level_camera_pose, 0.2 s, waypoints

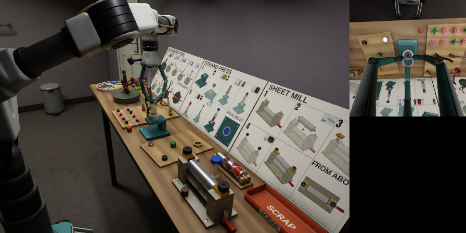R -92 374 973, 0 100 0, 10 0 100, 28, tips 0 -20 199, 18 10 199, -18 10 199. Base. Camera 533, 0 42 91, 100 0 0
R477593493500600500510500600028t500500500i500500500m500500500 B500500500

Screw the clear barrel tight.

R477593493500600500488500599033t500497500i502502500m497502500
